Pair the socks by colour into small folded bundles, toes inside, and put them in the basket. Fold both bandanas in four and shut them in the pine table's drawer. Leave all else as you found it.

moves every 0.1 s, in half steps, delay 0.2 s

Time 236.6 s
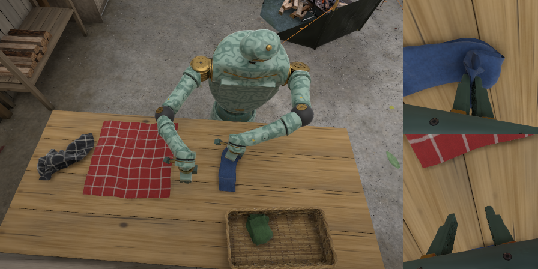C561 R487758335500600500506500600044e459725398 L543765367507597523548477584005e605697382

L492526485501490496500
L494524485501490496500
L494520485498492498500
L493516483496494499500
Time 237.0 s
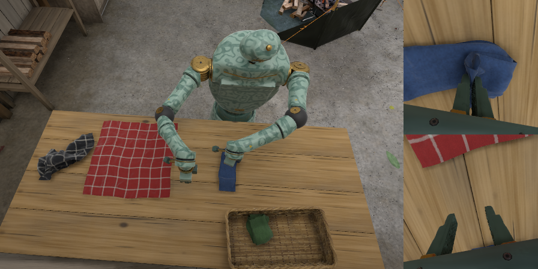C561 R487758335500600500506500600044e459725398 L542771363508597524542475587005e601702382

L493512483494494501500
L493508483492494501500
L495504483492496501500
L496502489496498501500
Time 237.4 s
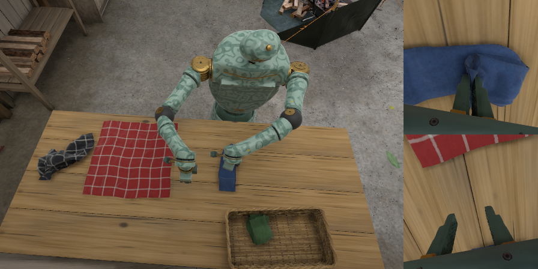C561 R487758335500600500506500600044e459725398 L540775359507597522537477590005e597706382

hold
hold
hold
hold
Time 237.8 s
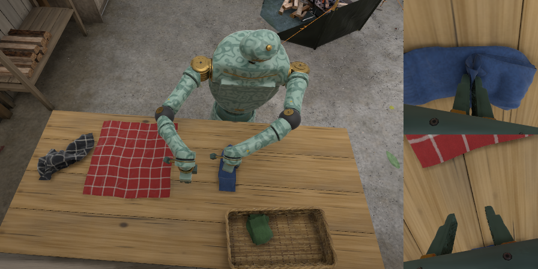C561 R487758335500600500506500600044e459725398 L539776357507598520536479591005e597706383

L500498500500498500510
L500498500500498500504
hold
L500500500
L500500500500500500509
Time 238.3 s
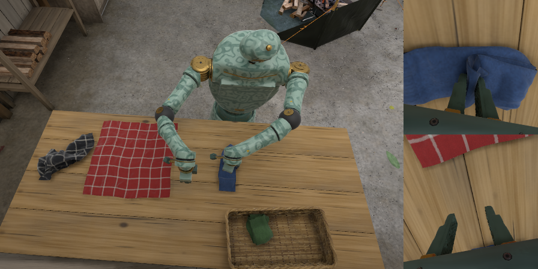C561 R487758335500600500506500600044e459725398 L539775357507598520535479591008e597706383

hold
L500498498500500500516
L499498496
L499498496
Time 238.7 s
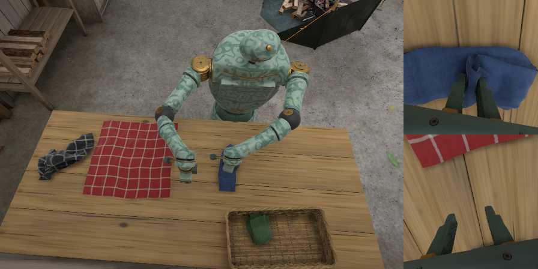C561 R487758335500600500506500600044e459725398 L539776357507598520535479591026e596706383

L497498491498500502500
L496498485493498503500
L495498481491496503500
L494498475491494503503
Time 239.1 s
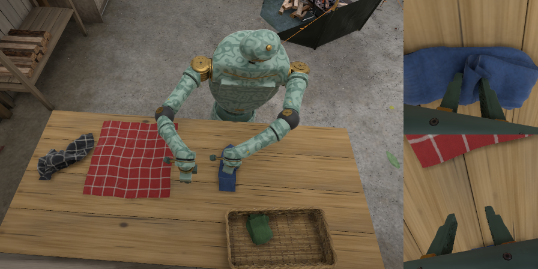C561 R487758335500600500506500600044e459725398 L539775355506598518535481592026e595707383

L493498472491496503500
L493498472491496503500
L494498477491494503500
L497498481491494503511
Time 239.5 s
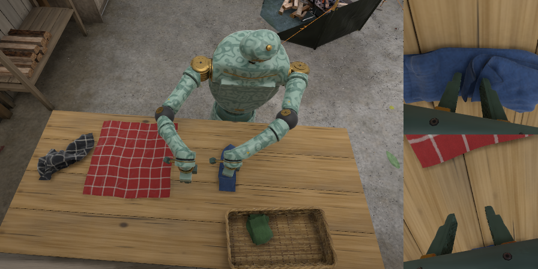C561 R487758335500600500506500600044e459725398 L537775350504599513532486594029e594708383

L502490490491500503500
L507478495491510503510
L514462500491516503500
L520450501491516503510
